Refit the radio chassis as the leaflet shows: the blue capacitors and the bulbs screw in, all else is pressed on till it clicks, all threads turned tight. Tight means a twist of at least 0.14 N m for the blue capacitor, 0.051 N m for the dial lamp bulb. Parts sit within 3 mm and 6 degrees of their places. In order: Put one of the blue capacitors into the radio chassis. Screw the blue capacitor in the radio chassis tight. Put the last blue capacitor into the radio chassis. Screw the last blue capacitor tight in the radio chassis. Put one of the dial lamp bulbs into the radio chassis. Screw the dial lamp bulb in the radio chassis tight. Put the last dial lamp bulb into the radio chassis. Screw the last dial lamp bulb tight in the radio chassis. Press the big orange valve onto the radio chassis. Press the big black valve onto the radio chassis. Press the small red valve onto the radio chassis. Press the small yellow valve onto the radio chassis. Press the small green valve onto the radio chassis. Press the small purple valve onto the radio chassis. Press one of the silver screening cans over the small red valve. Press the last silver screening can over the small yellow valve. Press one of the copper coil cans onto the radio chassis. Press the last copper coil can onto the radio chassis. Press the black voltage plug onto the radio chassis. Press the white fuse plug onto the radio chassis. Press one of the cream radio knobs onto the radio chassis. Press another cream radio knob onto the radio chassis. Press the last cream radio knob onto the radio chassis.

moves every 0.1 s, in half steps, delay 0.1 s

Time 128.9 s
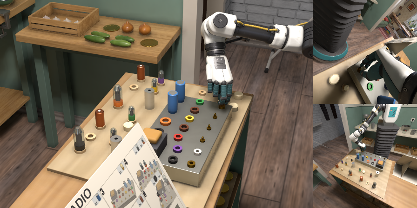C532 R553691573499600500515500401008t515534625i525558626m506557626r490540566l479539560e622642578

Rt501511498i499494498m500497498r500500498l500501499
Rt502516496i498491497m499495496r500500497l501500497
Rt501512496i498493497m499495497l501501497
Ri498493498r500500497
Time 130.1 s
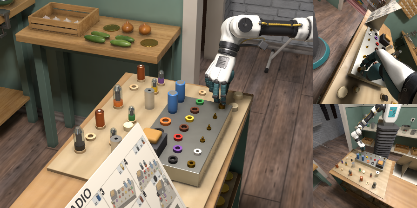C532 R553691574501600501446501416005t514536624i524558626m506555625r490541558l478541552e640637590

R500496496500594500500r499501499l500501499
R497498496499592502500
R497498496499594502500
R497496496502598501500r500502499
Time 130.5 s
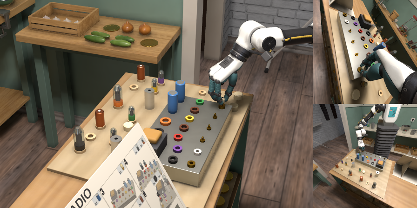C532 R553691574501600500404500472005t514536624i524557626m506555625r490542556l478542551e655640588

R499496497502604501500
R497496496503608499500
R496496498503612499500
R496496498503612499500
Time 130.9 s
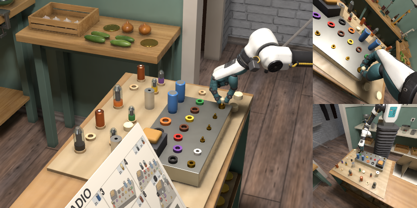C532 R554691574501600499405501532005t514536624i524557626m506555625r490543556l478542551e657653572

R496496498503612499500
R496496498503612499500
R496496498501612498500
R498496499501612498500
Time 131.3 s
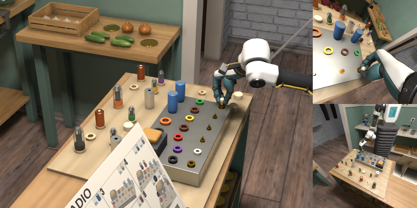C532 R553691573500600499452501588005t514535624i524557626m506554625r490543556l478542551e645663546

R498496499501614498500
R498496499503598499500
R498494499503572499500m500497498
R498496499501544498500t502508498i499496498m500498499
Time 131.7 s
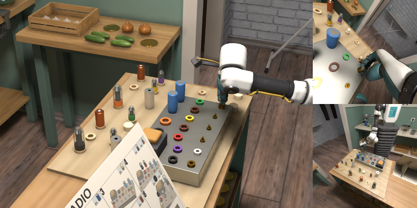C532 R553691573499600499523501597005t513535624i524557626m506555625r490543556l478542551e625661536

Rt501500500i500501500m500499500
R498496499501498498500t501498500i500502500m500502500
R498496499501478498500t501496500i500504500m500504500
R498498499500450500500t501494500i500508500m500508500r500499502l500499501
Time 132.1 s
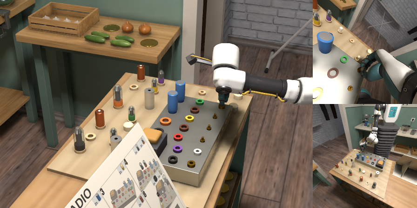C532 R553691573500600499529500596009t513533625i524558626m506556625r490543556l478542551e623660536

R500498500500418500500t502495500i500506500m500509500r500496504l500500503
R503498499500396500500t501499500i500503500m501506500r500499505l500499503
R504496497500388500500m501502501r500499503l501498506
R502496496499386502500r500501505
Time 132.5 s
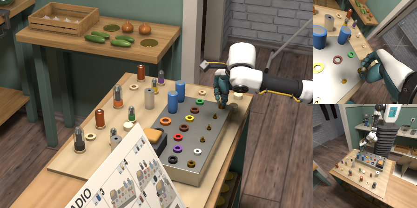C532 R553692574501600499474501597021t515528624i524564626m506565625r490541560l478541554e634663539

R502496496501384503500m500499500l500500503
R501496498501384503500l500500502
R499496497500384500500r500500502
R499496497498386499500
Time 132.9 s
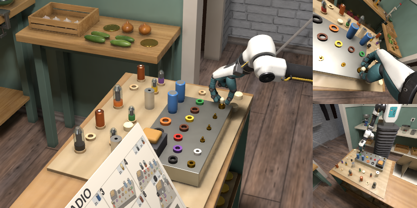C532 R553691574501600501410500543019t515529624i524564626m506564625r490541564l478539559e654658563

R500498496498388499500r500499501l501500501
R502498496497394501500r500499501
R499496497497400501500
R498496499497406501500
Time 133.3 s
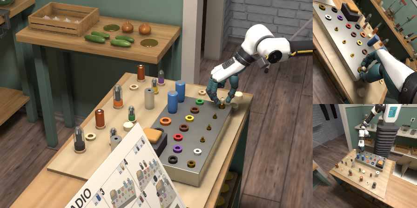C532 R553692573501600501404501472019t515529624i524564626m506564625r490540566l479539560e656641587

R498496499498408499500
R498496499498408499500
R498496499498406499500
R498496499498398499500
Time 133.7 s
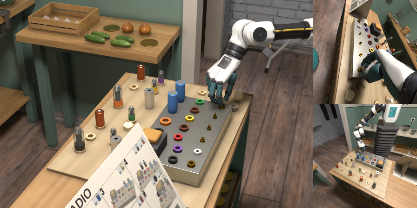C532 R553692574500600501431501427019t515529624i524564626m506564625r490540566l479539560e649636592

R499496497498392499500
R500496496498388499500
R500496496498394499500t500505500i500494500m500495500
R500494496498418499500
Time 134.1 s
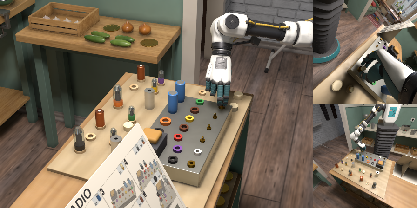C532 R553692574499600501504501400018t515530624i524563626m506563625r490540566l479539560e626642581

R502494496499448497500t500505500i500493500m500495500
R504494497501476498500t500505500i500493499m500495500
Rt500500499i500498499m500495500
Rt500500499m500495500
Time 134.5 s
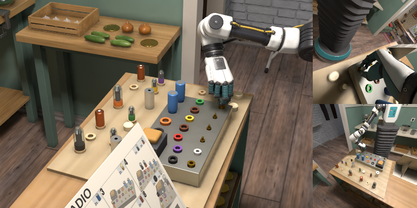C532 R553691573499600500527500404008t515534625i525558626m506557626r490540566l479539560e619643576

Rt501505499i499496499m500499499
Rt501511497i498493498m500498498r500500498l500500498
Rt501514496i498492498m499497497r500500497
Rm499495498l501500497
R501496498500512500500t502515495i498491497m499494497r500500497
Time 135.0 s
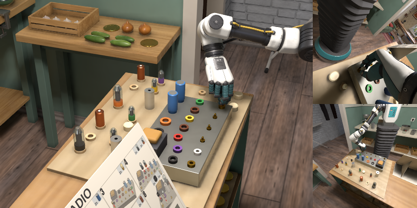C532 R553691573500600500527500404006t514535624i524557626m506556625r490540563l479539558e619643576

R501498498500528500500r500500497l501500497
R501498498500560500500
R501498498502590501500r500500497l500500498
R503498499500610500500t502517495i498490496l500500498
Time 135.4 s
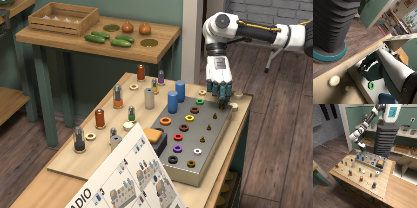C532 R553691574500600501500501400005t514536624i524557626m505555624r490540561l479539555e624642579

R501498498499612502500t503519494i497488496m500494498r500501497l500500498
R501498498499608502500t503520493i497488495m500493497l500501498
R499498497499600502500
R499498497500594500500i497487495r499501498l500501499
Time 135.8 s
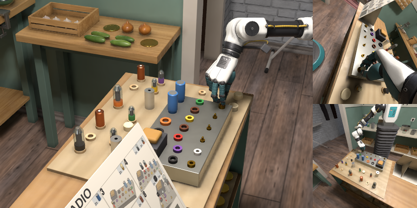C532 R553691574501600500428501431004t513537624i524557626m506555625r490541558l479540552e648635592

R499498497502592501500l500501499
R497498496502592501500
R497498496502598501500r500502499l500501499
R497498496500604500500
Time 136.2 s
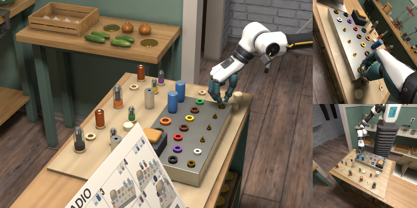C532 R553691574501600500403501478004t513536624i524557626m506555625r490542556l478541551e655640588

R496498498500612500500
R496498498503616499500
R496498498503618499500
R496498498501618498500
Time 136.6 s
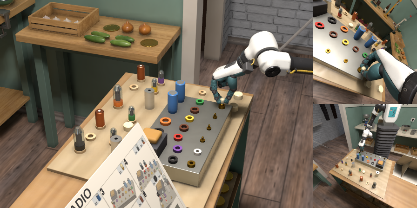C532 R553691573500600499418500557004t512536624i524556626m506555625r490543556l478542551e652660557

R497498501501618498500t507520492
R497498501502618496500
R500496500502598496500t511521493i498491497m500492496
R501496498502572496500
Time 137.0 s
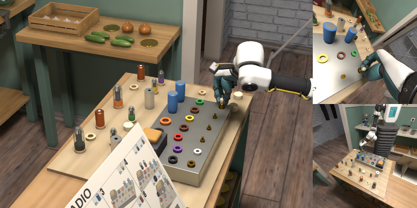C532 R553692573499600499479501598003t508536624i524553625m506556625r490543556l478542551e636663539

R503496499501542498500
Rt515520493i498494497m499490495
R503496499
Rt517520493
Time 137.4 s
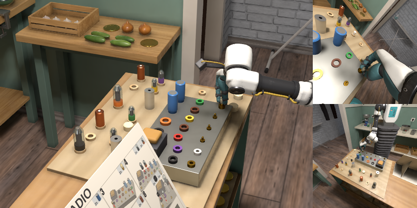C532 R553692573499600500497500600002t507537623i524552625m505557625r490543556l478542551e632663537

hold
Rt513514496i498495498m500493497
Rt504504499i499498499m500498499
Rt499499500i500501500m500502500
Rt500497500i500503500m500504500
Rt501495500i500506500m500506500
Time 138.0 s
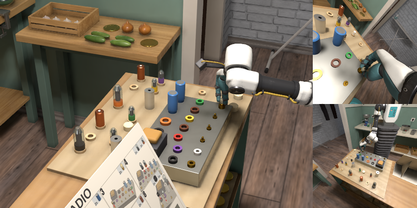C532 R553691574500600500497500600006t506535624i525555625m505558625r490543556l478542551e631662537

Rt506493501i500510500m500507501r500499502l500499501
Rt508494500i499508500m501504500r500498506l501498505
Rt506498500m501502500r500498504l500498504
R499496497t503500500i499501500r500499507l501499506
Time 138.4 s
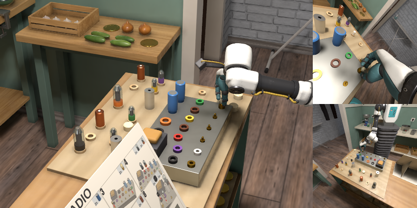C532 R553691574500600500497500600020t513529624i524564625m506564625r490541560l478540555e631662537

R501488498r500499505
R502478501500498500500t501501500r500499505l501500504
R505466507500490500500r500500502
R506462514500478500500r500500501
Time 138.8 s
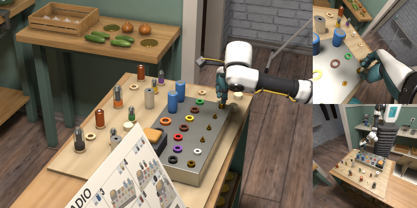C532 R553689574500600500496500600019t514529624i523564625m506564625r490540566l479539559e631662538

R510470523500464500500
R510486532500454500500
R508502540500444500500
R505514543500440500500
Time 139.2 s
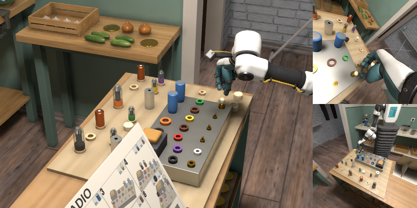C532 R555685579500600499471501596019t515530624i523564625m506564625r490540566l479539559e636662546

R499522542500440500500
R495526536500448500500
R492532529499458502500
R493534521499468502500
